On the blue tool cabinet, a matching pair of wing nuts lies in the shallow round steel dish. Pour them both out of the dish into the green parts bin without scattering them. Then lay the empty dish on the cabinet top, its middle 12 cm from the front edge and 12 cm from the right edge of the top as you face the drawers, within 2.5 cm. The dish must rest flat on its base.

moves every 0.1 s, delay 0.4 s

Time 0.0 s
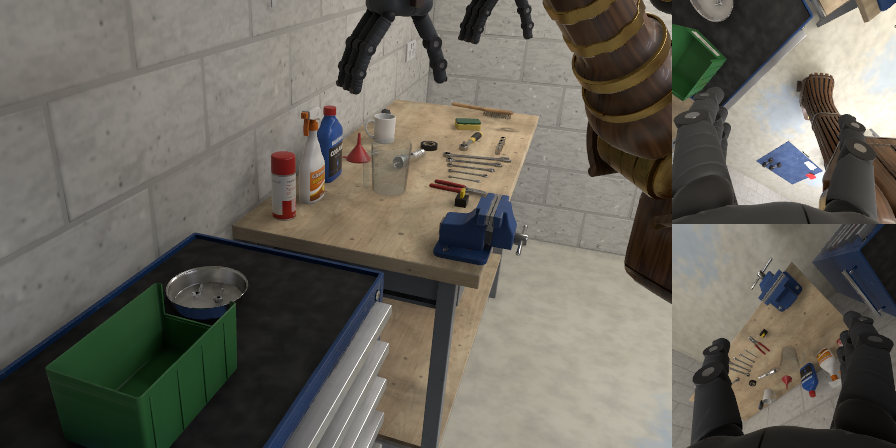C526 R587545578500600500408500461126t500425645i523574647m500574647r477574647e646516522 L523546473500600500592500539126t500576645i523426647m500426647r477426647e539491389

hold
R500502500e500503500 L500502500
R500509500e500509500 L500509500e500509500
R500517500e501511498 L501517500e499518500
R500523499e502508494 L500523500e497523499
R500523499e502512496 L500523499e498523499
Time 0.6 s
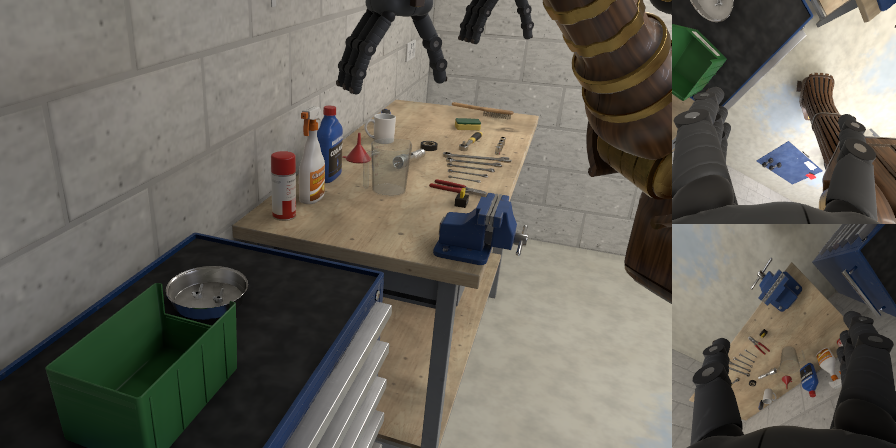C526 R587546578500600500408500461126t500425645i523574647m500574647r477574647e646516523 L523547473500600500592500539126t500576645i523426647m500426647r477426647e539491389

R501521499e500519499 L500521499e499522500
R501520500e500521500 L500520500e500521500
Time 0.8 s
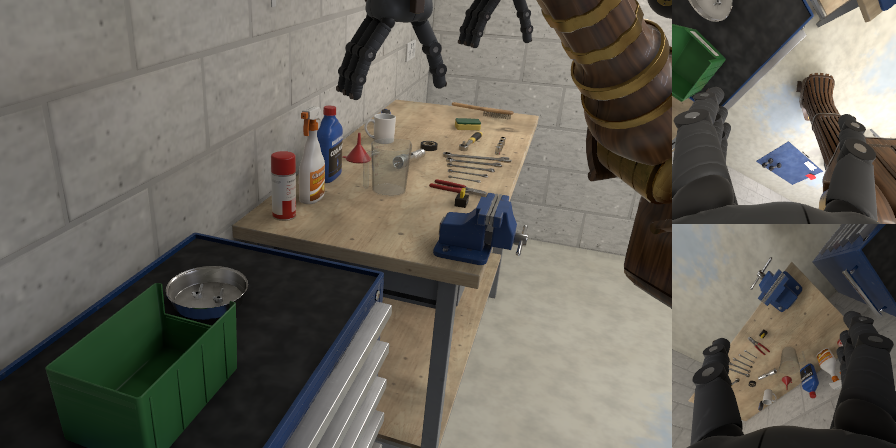C526 R587550578500600500408500461126t500425645i523574647m500574647r477574647e646519522 L523552473500600500592500539126t500576645i523426647m500426647r477426647e538495389

R501517500e500521501 L501517500e502518501
R501511500e498528505 L501511500e505513501
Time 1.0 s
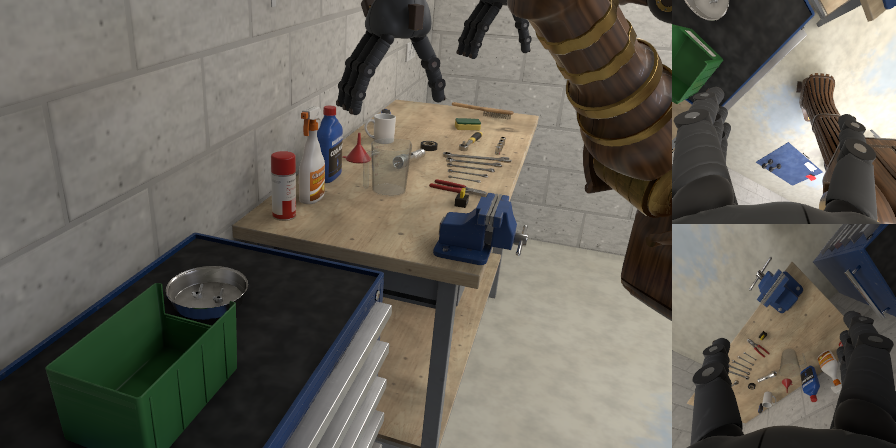C526 R587556578500600500408500461126t500425645i523574647m500574647r477574647e646521521 L523557473500600500592500539126t500576645i523426647m500426647r477426647e538500388

hold
hold
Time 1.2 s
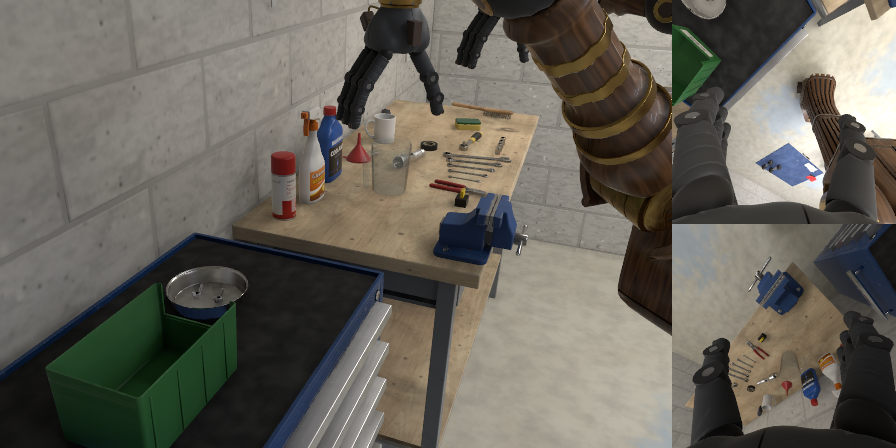C526 R587559578500600500408500461126t500425645i523574647m500574647r477574647e646526521 L523561473500600500592500539126t500576645i523426647m500426647r477426647e538505388

hold
hold
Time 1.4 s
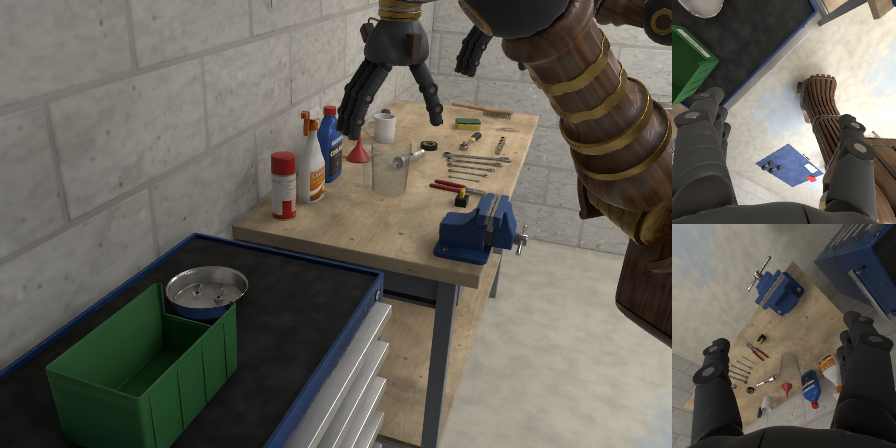C526 R587562578500600500408500461126t500425645i523574647m500574647r477574647e646532522 L523563473500600500592500539126t500576645i523426647m500426647r477426647e539508388

hold
L496504501500500501500t500492500i500508500m500508500r500508500
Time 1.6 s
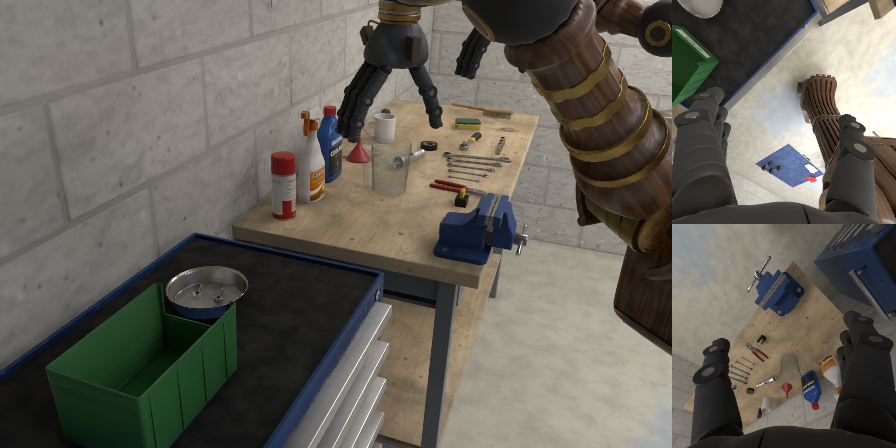C526 R588562578500600500408500461126t500425645i523574647m500574647r477574647e646533522 L523563473500600500592500539126t500576645i523426647m500426647r477426647e539508389

L491509503499501503500t500488500i500512500m500512500r500512500
L483518506498502505500t500489500i500511500m500511500r500511500
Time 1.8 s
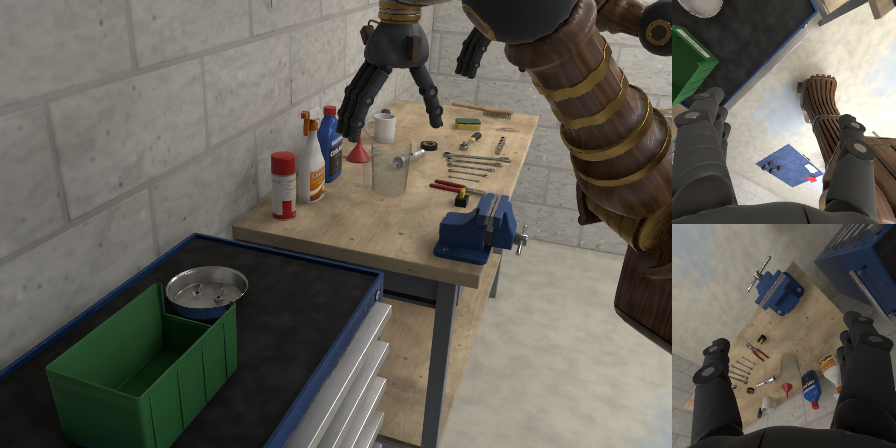C526 R588562578500600500408500461126t500425645i523574647m500574647r477574647e646533522 L523563473500600500592500539126t500576645i523426647m500426647r477426647e539508389

L476526509497502507500t500491499i500511499m500511499r500511499
L470533511496503509500t500493500i500511500m500511500r500511500
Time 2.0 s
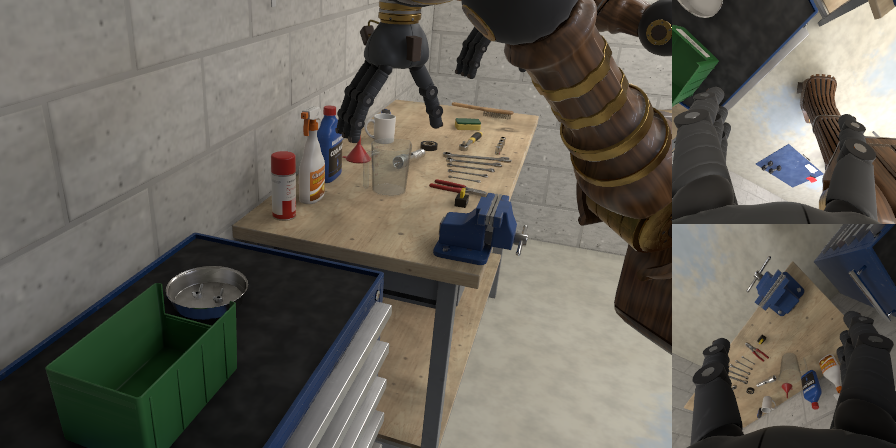C526 R588562578500600500408500461126t500425645i523574647m500574647r477574647e646533522 L522565473499600500592501538124t500572645i523431647m500431647r477431647e538509389

L467537512496504511500t500494500i500511500m500511500r500511500
L466539513497504512500t500493500i500512500m500512500r500512500
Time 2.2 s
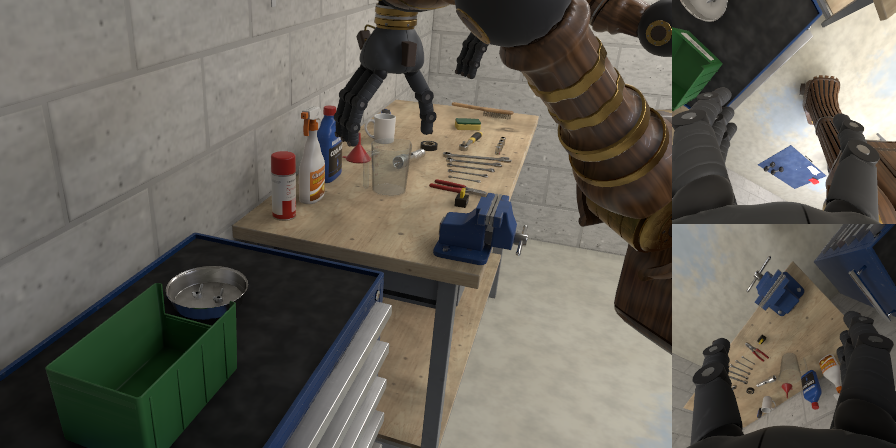C526 R588562578500600500408500461126t500425645i523574647m500574647r477574647e646533523 L518569475494600498593506537109t500565645i523438647m500438647r477438647e537510391

L466539512497504512500t500493500i500512500m500512500r500512500
L465538512497504512500t500492499i500512500m500512500r500512500
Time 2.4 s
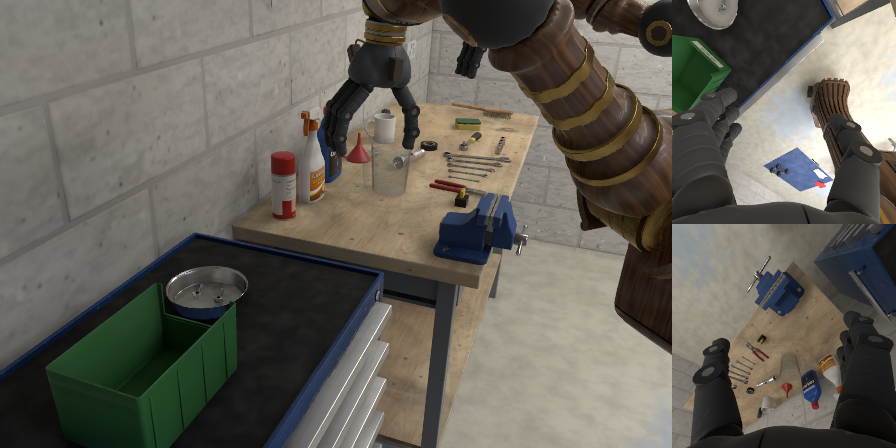C526 R588562578500600500408500461126t500425645i523574647m500574647r477574647e646533523 L510577478487599495593514534098t500561645i523445647m500445647r477445647e534511395

L465538512497504512500t500491499i500512500m500512500r500512500
L465539511497504511500t500490500i500512500m500512500r500512500
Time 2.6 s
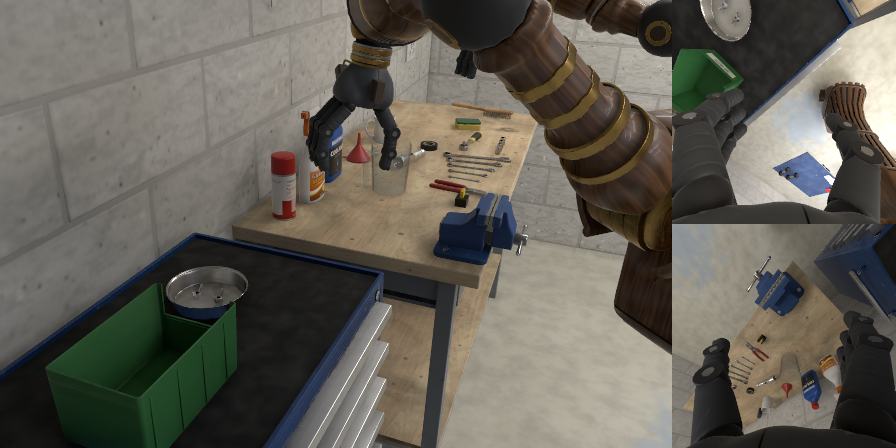C526 R587562578500600500408500461126t500425645i523574647m500574647r477574647e646533523 L505584480480598494593521532091t500558646i523450647m500450647r477450647e530512400

L465539511498504511500t500490500i500512500m500512500r500512500
L465539511498503512500t500489500i500512500m500512500r500512500
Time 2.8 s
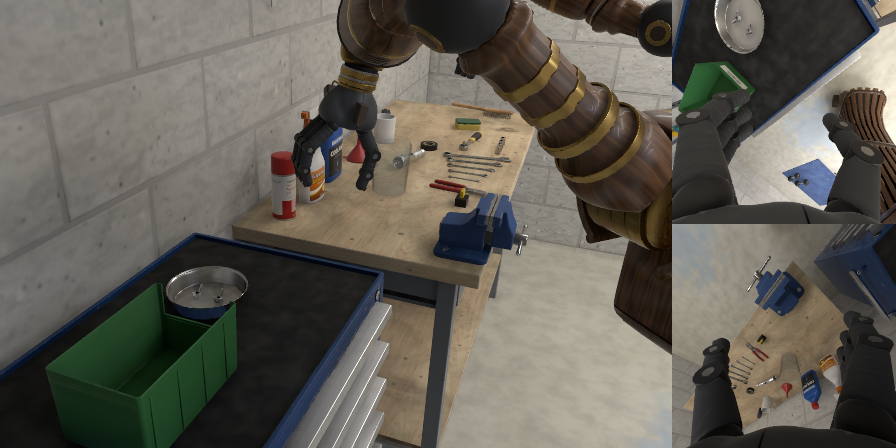C526 R588562578500600500408500461126t500425645i523574647m500574647r477574647e646533523 L497593483472596492591529528080t500554645i523457647m500457647r477457647e528514406

L465539511497504512500t500490500i500505500m500505500r500505500
L465538512497504512500t500488500i500505500m500505500r500505500
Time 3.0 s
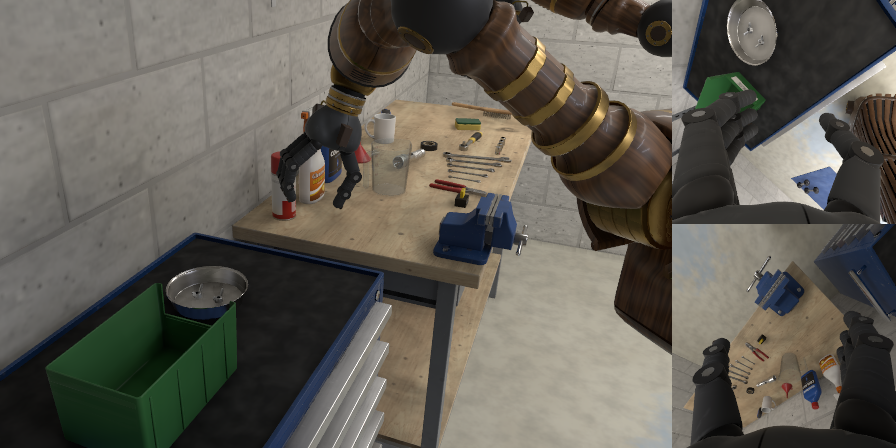C526 R588562578500600500408500461126t500425645i523574647m500574647r477574647e646533523 L489601486464593491589537525068t500549645i523464647m500464647r477464647e525516413

L466538512497504512500t500488500i500503500m500503500r500503500
L469535510497505512500t500488500
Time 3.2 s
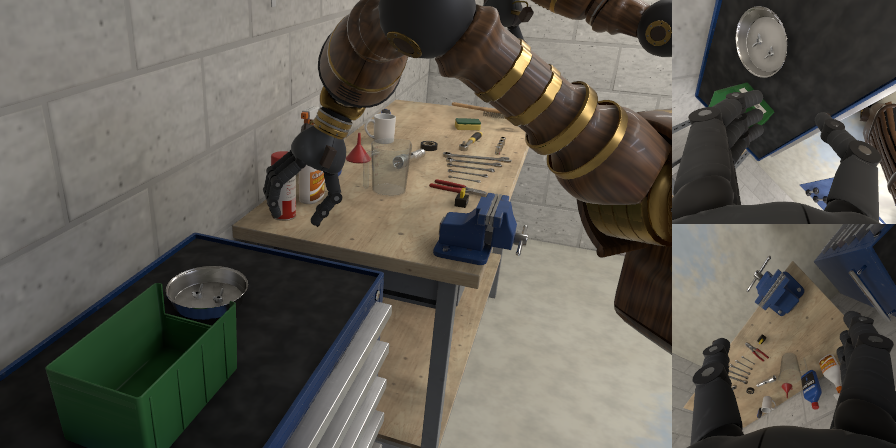C526 R587562578500600500408500461126t500425645i523574647m500574647r477574647e646533523 L481610489456589490586545522055t500544645i523471647m500471647r477471647e523518420

L474530509498505510500t500497499i500503499m500503499r500503499
L483521506499504507500t500491498i500506499m500506499r500506499
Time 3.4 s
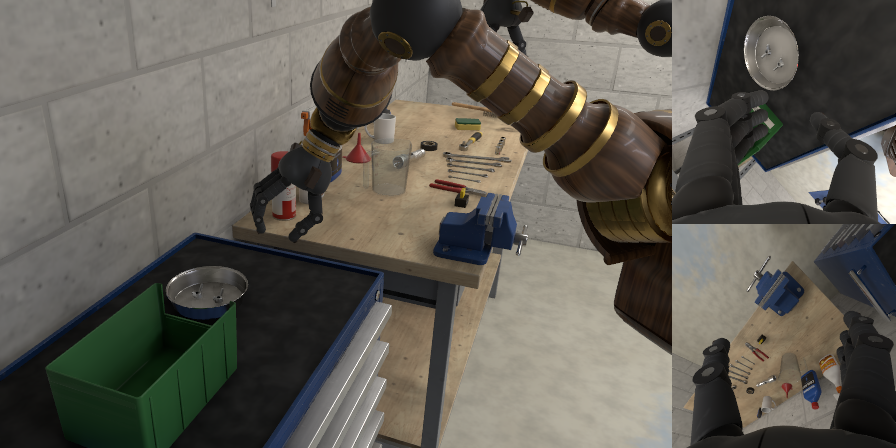C526 R587562578500600500408500461126t500425645i523574647m500574647r477574647e646533523 L473619491448585490583553518047t500538645i523474647m500474647r477474647e522520430

L490512503499503505500t500498500i500501500m500501500r500501500
L496504501500501503500t500491498i500503499m500503499r500503499
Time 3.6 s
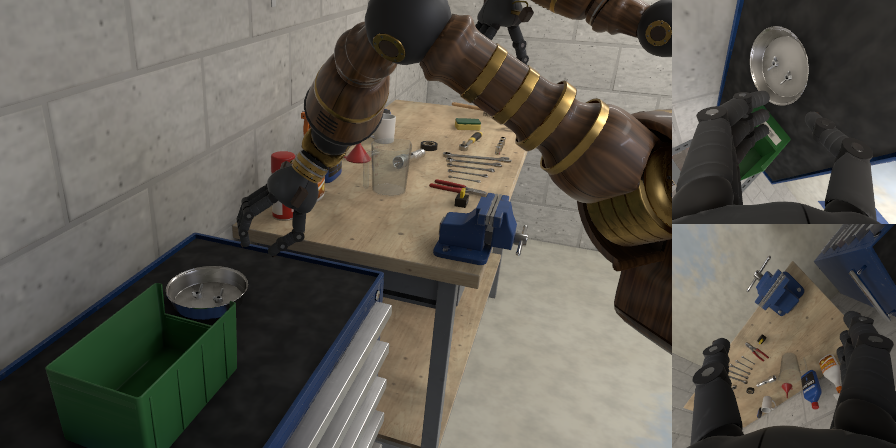C526 R588562579500600500408500461126t500425645i523574647m500574647r477574647e646533523 L466627494440580489578561514038t500531645i523476647m500476647r477476647e521524439

Lt500499501i500497501m500497501r500497501
hold
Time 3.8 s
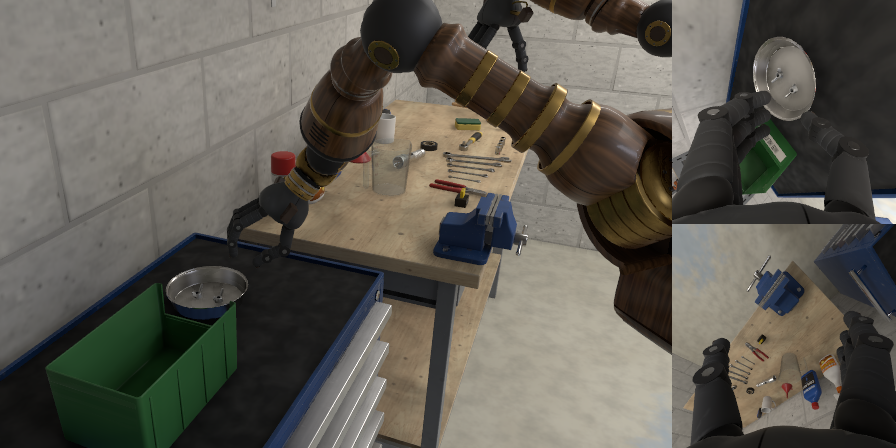C526 R587562579500600500408500461126t500425645i523574647m500574647r477574647e646533523 L461632496436576490575565511034t500529645i523478646m500478646r477478646e521527444

Li500497501m500497501r500497501
L500500500
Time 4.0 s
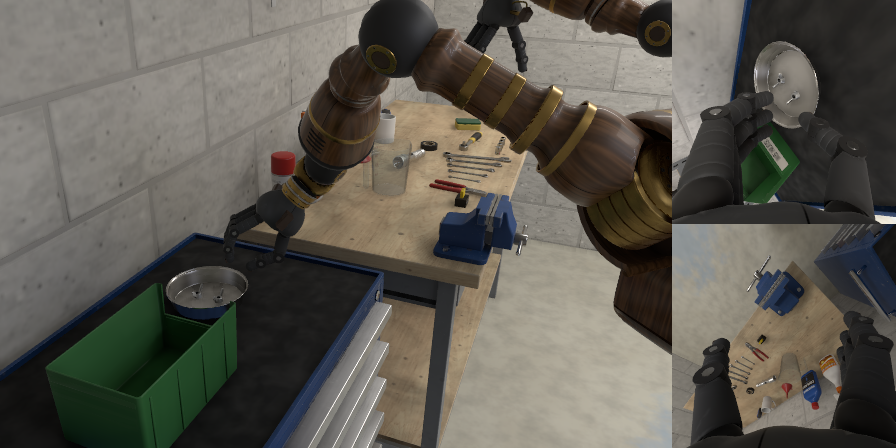C526 R587562578500600500408500461126t500425645i523574647m500574647r477574647e646533523 L460634496434575491574567510029t500526644i523479646m500479646r477479646e521528446

hold
L501502500
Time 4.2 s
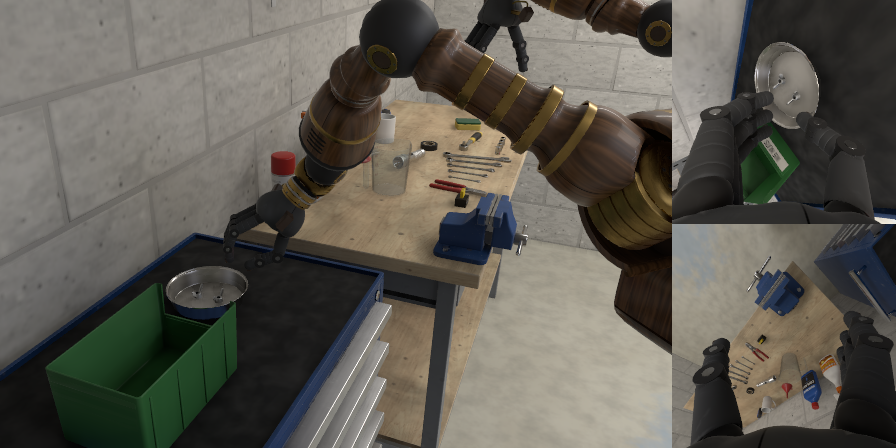C526 R588562578500600500408500461126t500425645i523574647m500574647r477574647e646533523 L460633496434574491574567510030t500525645i523477647m500477647r477477647e521528446

L503507501
L505516501
L507526501
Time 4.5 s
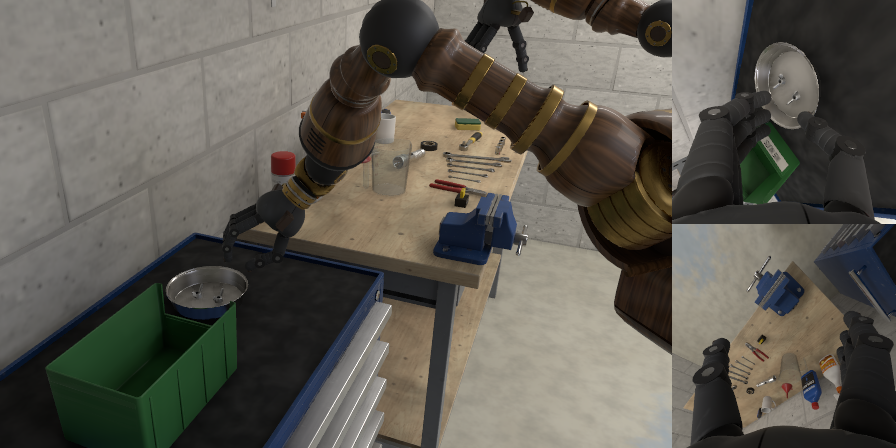C526 R587562578500600500408500461126t500425645i523574647m500574647r477574647e646533523 L460634496434575491574567510031t500526645i523477647m500477647r477477647e521528446

L506530502t500495500i500506500m500506500r500506500
L503527502
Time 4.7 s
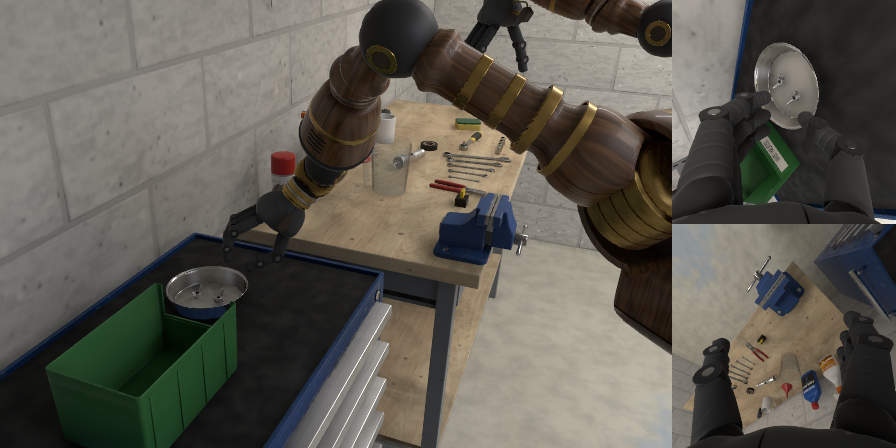C526 R588562578500600500408500461126t500425645i523574647m500574647r477574647e646533523 L461635496434574491574567510031t500526645i523477647m500477647r477477647e521529447

L501521500t500495500
L498514498t500495500i500506500m500506500r500506500
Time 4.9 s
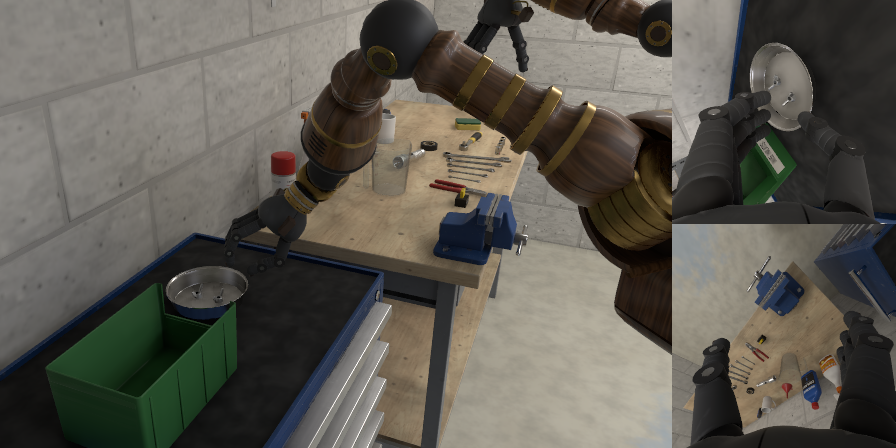C526 R588562578500600500408500461126t500425645i523574647m500574647r477574647e646533523 L462641497434574491574567510032t500526645i523477647m500477647r477477647e521531451

L497508498t500495500i500506500m500506500r500506500
L498504499t500495500i500506500m500506500r500506500
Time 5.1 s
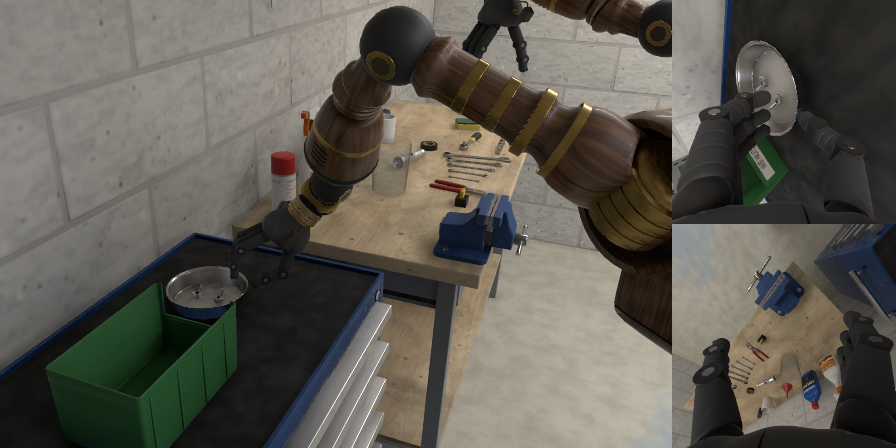C526 R587562578500600500408500461126t500425645i523574647m500574647r477574647e646533523 L463647497434574491574567510025t500523645i523480647m500480647r477480647e521535455

L499501500t500495500i500506500m500506500r500503500
Lt500495500i500500499m500506500r500500499
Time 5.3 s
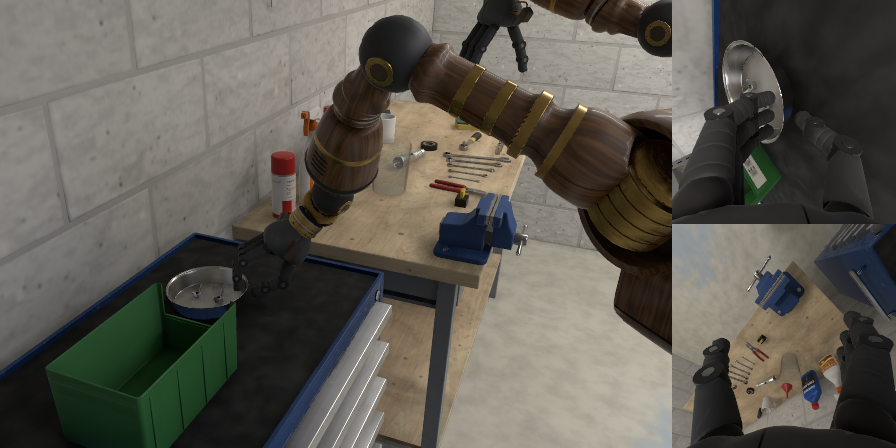C526 R587562578500600500408500461126t500425645i523574647m500574647r477574647e646533523 L463651497434574491574567510020t500520645i523483647m500483647r477483647e521537457

Lt500495500m500506500
Lt500495500i500499499m500506500
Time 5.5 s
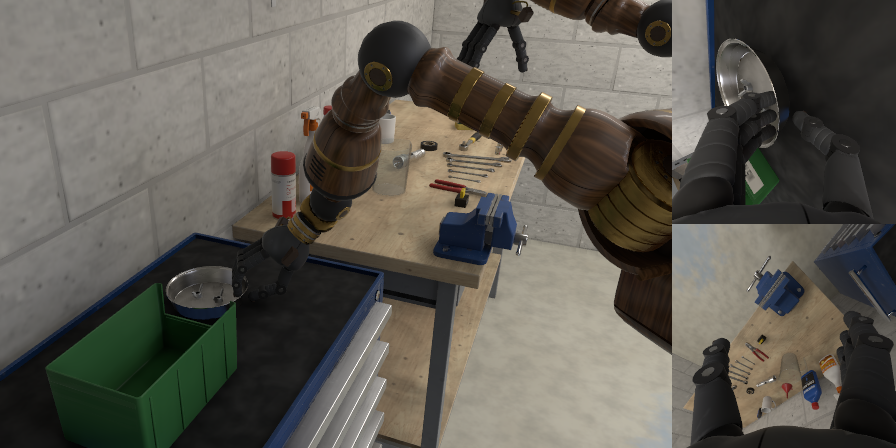C526 R588562578500600500408500461126t500425645i523574647m500574647r477574647e646533523 L462652497434574491574567510015t500518645i523485647m500486647r477485647e521538458

Lt500495500
Lt500495500m500501499
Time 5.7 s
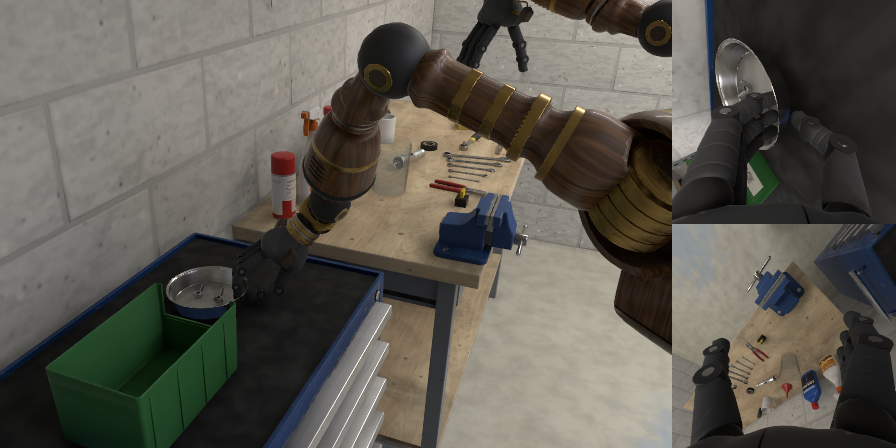C526 R587562578500600500408500461126t500425645i523574647m500574647r477574647e646533523 L462652497434574491574567510009t500516645i523487648m500489647r477487647e521538458

Lt500496498i500502500m500505498r500501500
Lt500488494i500506498m500510496r500506498
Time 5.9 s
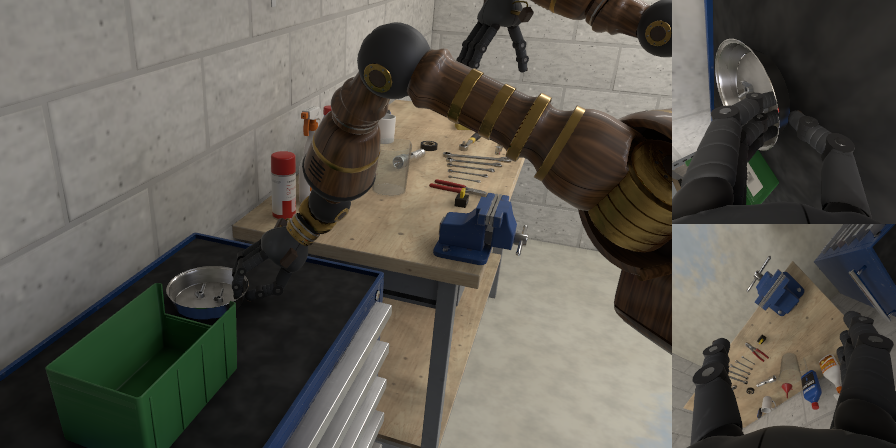C526 R588562578500600500408500461126t500425645i523574647m500574647r477574647e646533523 L462652497434574491574567510004t500513645i523486647m500492647r477486646e521538458

Lt500481489i500511496m500514493r500510496
Lt500479488i500511495m500515493r500511496
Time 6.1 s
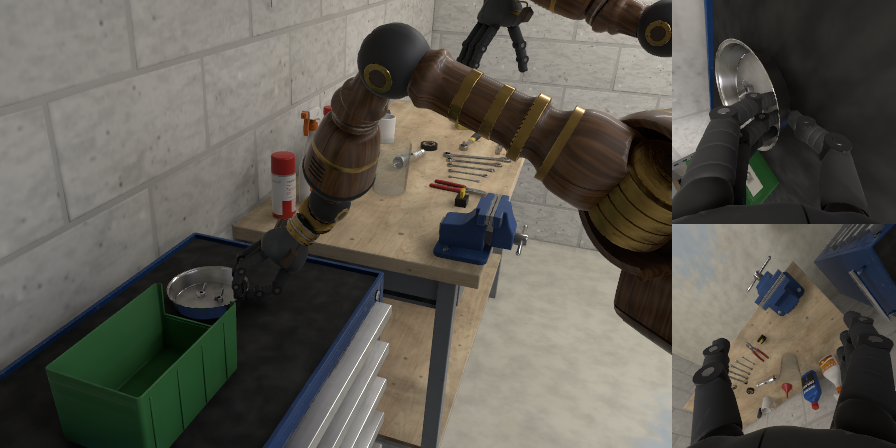C526 R588562578500600500408500461126t500425645i523574647m500574647r477574647e646533523 L462652497434575491574567510001t500510646i523486646m500492648r477486646e521538458

Lt500479488i500511496m500515493
hold
Lm500515493
L500498499
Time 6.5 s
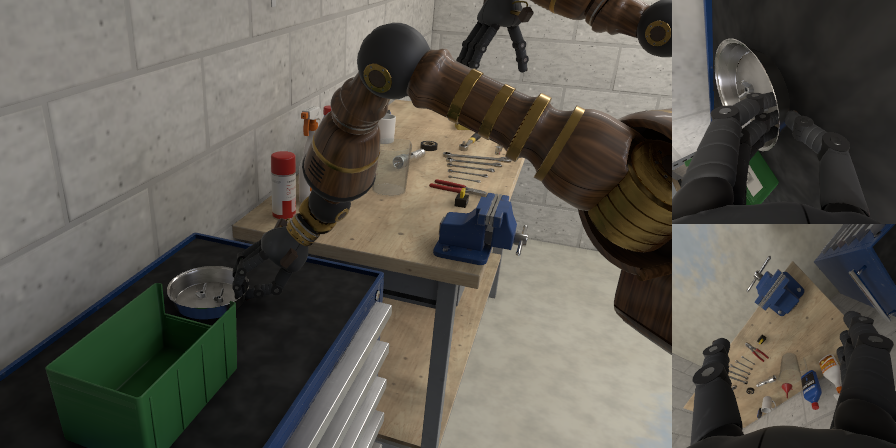C526 R587562578500600500408500461126t500425645i523574647m500574647r477574647e646533523 L462652497434575491574567510000t500509644i523488646m500494647r477488646e521538458

hold
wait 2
L501495500500500502500
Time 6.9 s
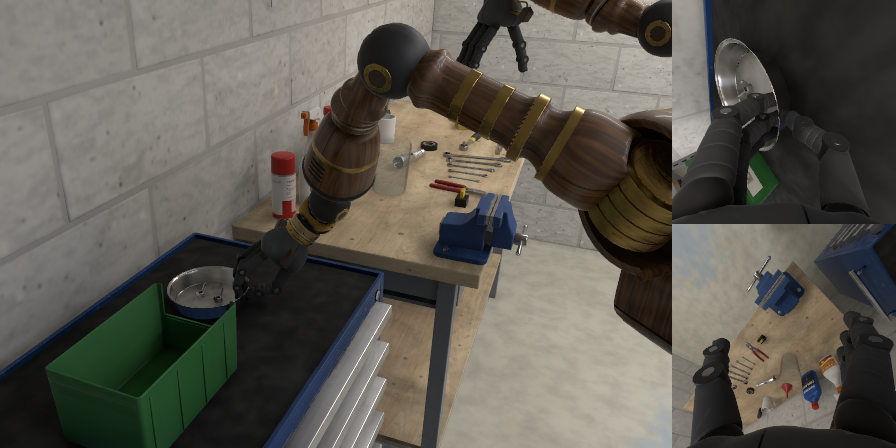C526 R587562578500600500408500461126t500425645i523574647m500574647r477574647e646533523 L462652497434575491574567510000t500509644i523488646m500494647r477488646e521538457

L501491500500500504500
L501485500499500506500
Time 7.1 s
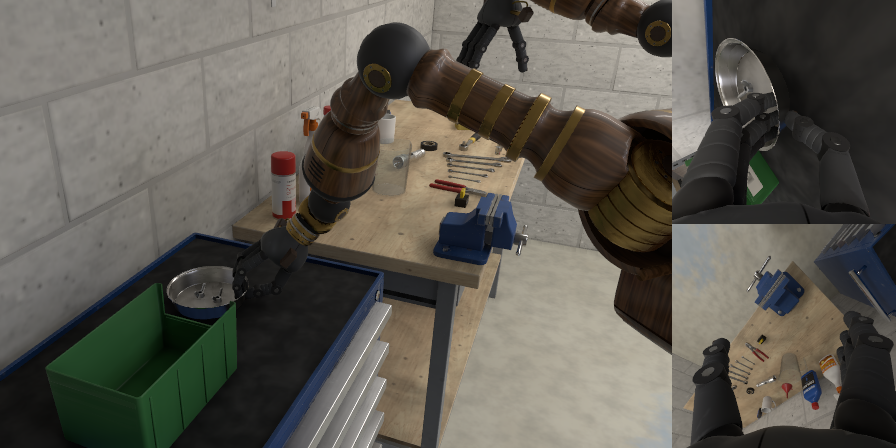C526 R587562578500600500408500461126t500425645i523574647m500574647r477574647e646533523 L462652497434575491574567510000t500509644i523488646m500494647r477488646e521538457

L501479500498500508500
L500472499499500510500
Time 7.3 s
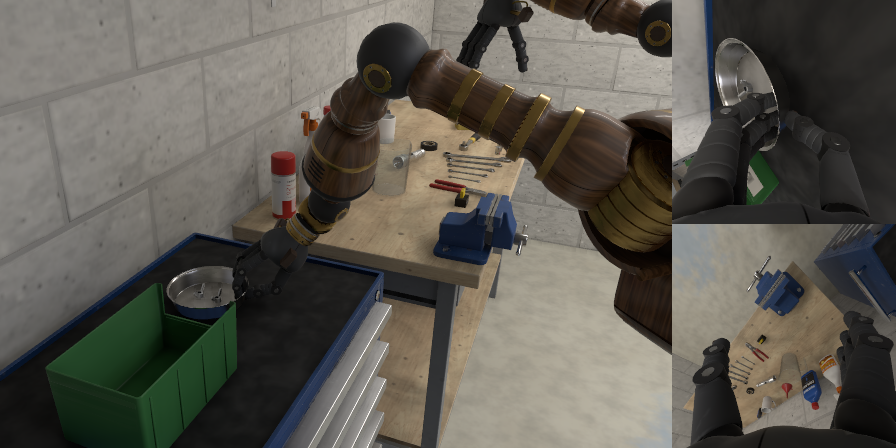C526 R587562578500600500408500461126t500425645i523574647m500574647r477574647e646533523 L462652497434574491574567510000t500509644i523488646m500494647r477488646e521538457

L499468497500498511500t500481490i500512494m500517492r500512495
L493465493503495511500
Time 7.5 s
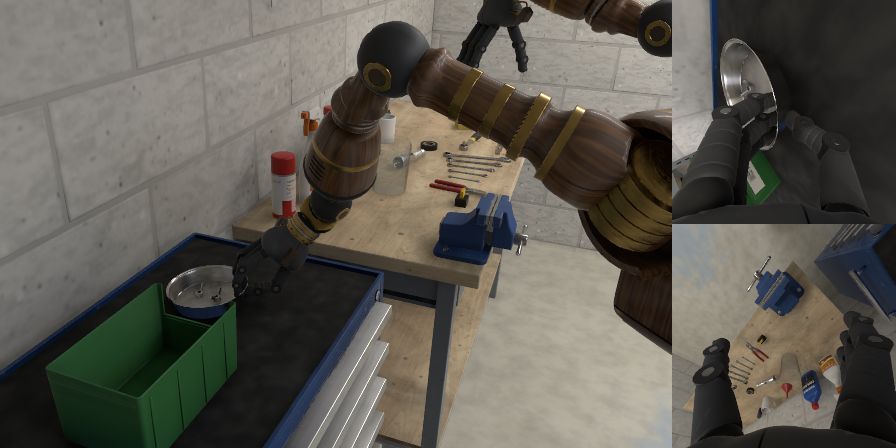C526 R587562578500600500408500461126t500425645i523574647m500574647r477574647e646533523 L462649497430571491571570510000t500508644i523487647m500493648r477487646e521536457

L487464489506493510500
L482462485509491508500
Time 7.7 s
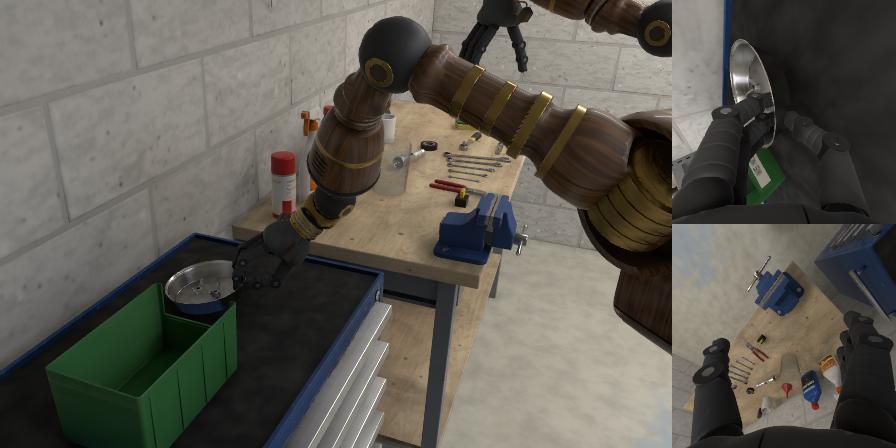C526 R587562578500600500408500461126t500425645i523574647m500574647r477574647e646533523 L462645497427568490567574509000t500508643i523487647m500493648r477487647e522534456

R500499498 L479462483511490507500
L480465484511491506500t500482491
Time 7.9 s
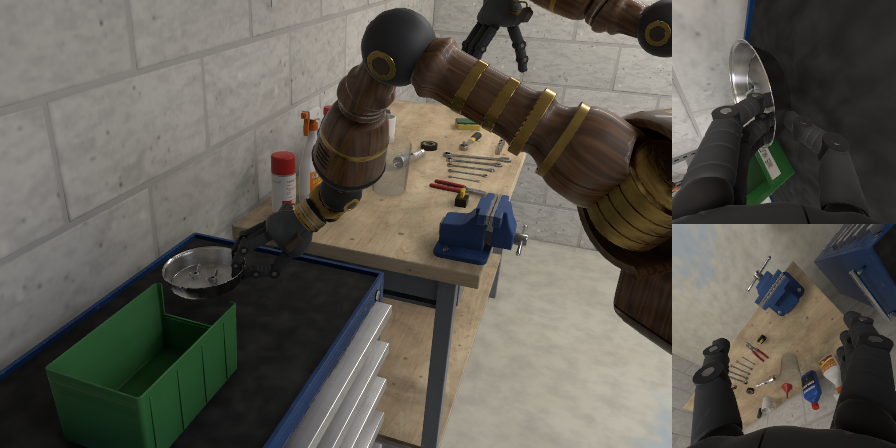C526 R587562578500600500408500461126t500425645i523574647m500574647r477574647e646533523 L461637496422562489561579511000t500507643i523487647m500493648r477487647e522531453

R502499500 L483470488509492506500
L489479493506494505500
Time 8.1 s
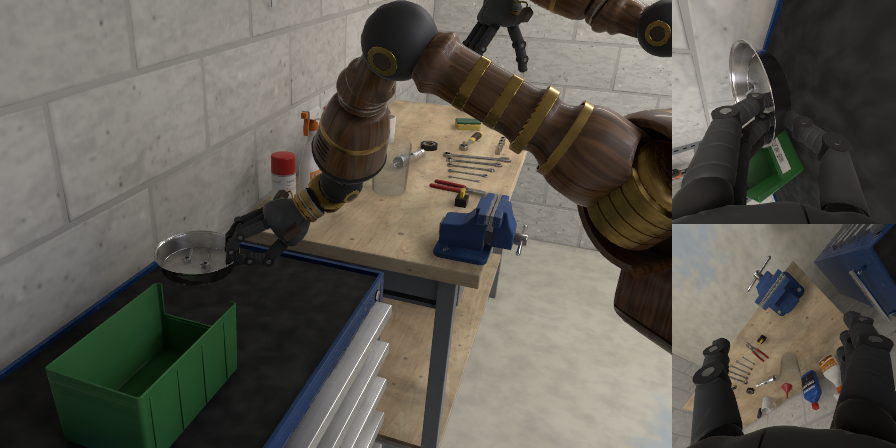C526 R587562579500600500408500461126t500425645i523574647m500574647r477574647e646533522 L456627492419557488554581523000t500507643i523487647m500493648r477487647e520529445

L494487496503497503500
L498493498501499502500
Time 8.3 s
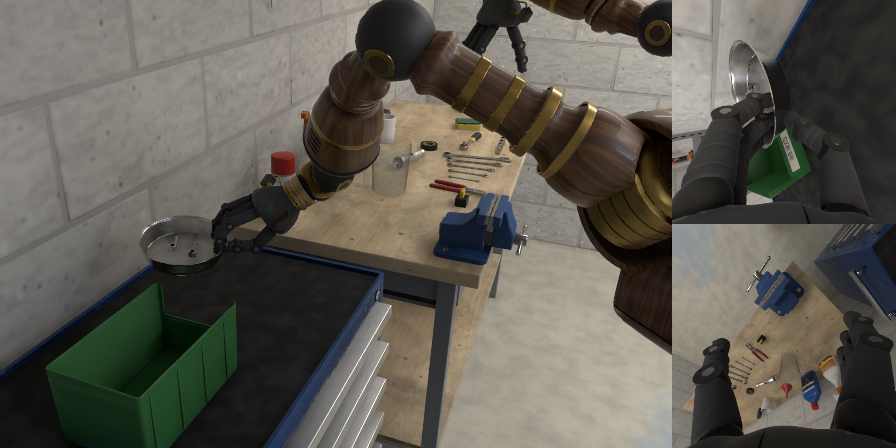C526 R587562578500600500408500461126t500425645i523574647m500574647r477574647e646533523 L452621489418556487550581531000t500507643i523487647m500493648r477487647e518528437

hold
R500499498 L500499498
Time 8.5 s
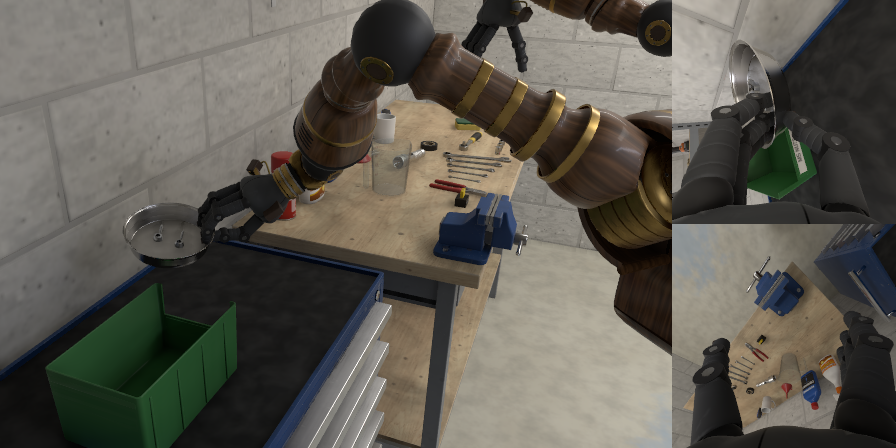C526 R587562578500600500408500461126t500425645i523574647m500574647r477574647e646533522 L448615487417554486545580541000t500508643i523487647m500493648r477488647e518528433

hold
Lt500483491i500513494r500512494
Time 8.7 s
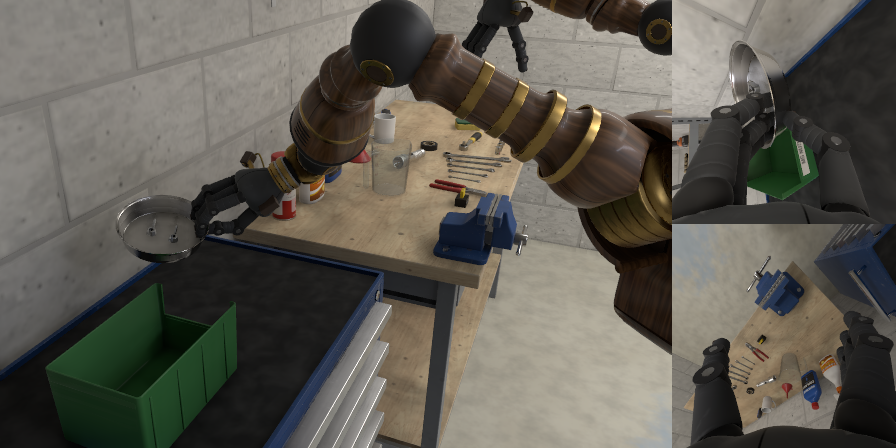C526 R587562579500600500408500461126t500425645i523574647m500574647r477574647e646533522 L447613487417553486544580542000t500508643i523487647m500493648r477488647e517528431

L501498498501498502500
L499497494502497503500
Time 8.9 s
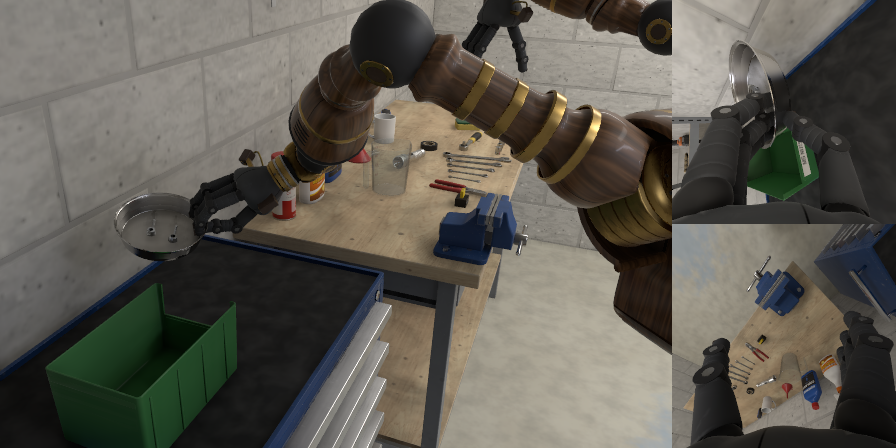C526 R587562578500600500408500461126t500425645i523574647m500574647r477574647e646533522 L447613487416553486543580542000t500508643i523487647m500493648r477488647e517528431

R501499500 L497497489505495505500
L495497484508492506500
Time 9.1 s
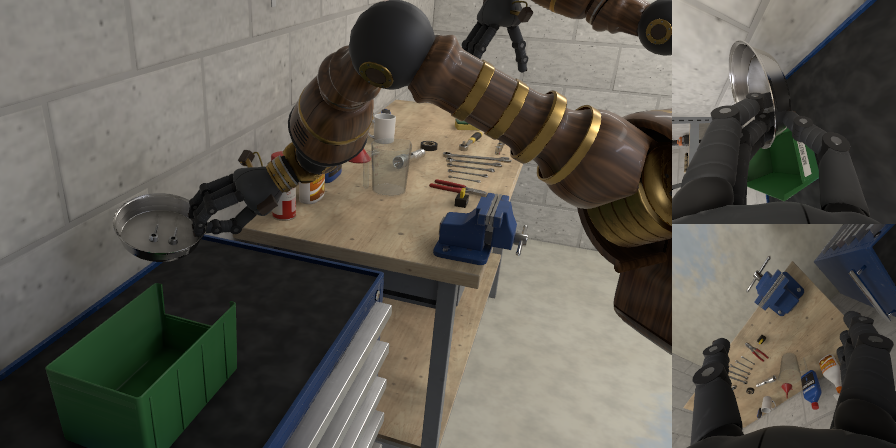C526 R587562578500600500408500461126t500425645i523574647m500574647r477574647e646533522 L447613486416553486543580542000t500508643i523487647m500493648r477488647e517528431

L493497480510491507500
L492497478511490509500
